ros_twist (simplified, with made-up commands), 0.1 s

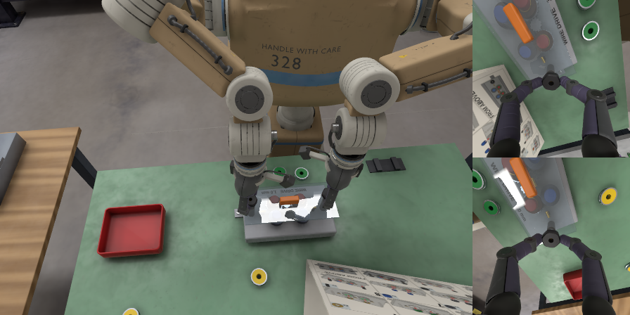R 392 -151 107, 0 0 -100, 94 -34 0, 25, tips 0 -21 146, 0 20 147. L 375 30 106, -1 0 -100, -94 34 1, 25, tips 0 21 146, 0 -20 146. Base. Camera 702 -147 731, -56 -5 -82, -3 100 -5

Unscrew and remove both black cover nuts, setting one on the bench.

right_twist: {linear: {x: -0.002, y: 0.001, z: 0.039}, angular: {x: 0.00, y: 0.00, z: 0.00}}
right_gripper: {position: 0.010}
right_thumb: {thumb_x: 0.000, thumb_y: 0.000, thumb_z: 0.000}
right_index: {index_x: 0.000, index_y: 0.000, index_z: 0.000}
left_twist: {linear: {x: -0.001, y: 0.000, z: 0.045}, angular: {x: 0.00, y: 0.00, z: 0.00}}
left_gripper: {position: 0.010}
left_thumb: {thumb_x: 0.000, thumb_y: 0.000, thumb_z: 0.000}
left_index: {index_x: 0.000, index_y: 0.000, index_z: 0.000}
cmd_vel: {linear: {x: 0.000, y: 0.000}, angular: {z: 0.00}}
